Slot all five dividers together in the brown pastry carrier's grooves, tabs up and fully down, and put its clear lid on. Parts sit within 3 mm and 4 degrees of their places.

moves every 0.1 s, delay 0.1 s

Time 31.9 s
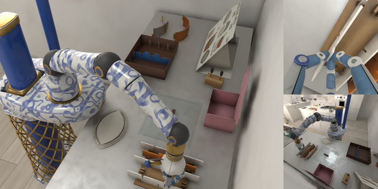C545 R528752384496599486535515593000t500489647i505504646m494504645e473660442

R500488501i468480466
R501477503
R502466505
R502460509500499500500
R502461520501496499500
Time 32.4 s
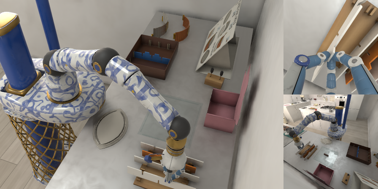C545 R528743385496599486535515593000t500490646i505504646m495504645e471655444

R501466533501493497500
R500473546501490495500
R499479554501488494500e479458533
R499484560500487494500e477462534
R498486563500486494500e474466531
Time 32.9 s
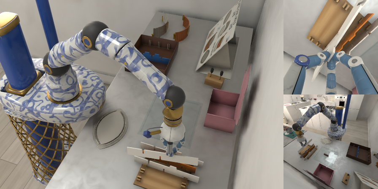C545 R529726404505599487522512597000t500490646i505504646m495504645e463636457

R498487563500485493500e473470529
R498488563500485493500
R499490563500485495500
R499491563500486496500
R499492562500486496500
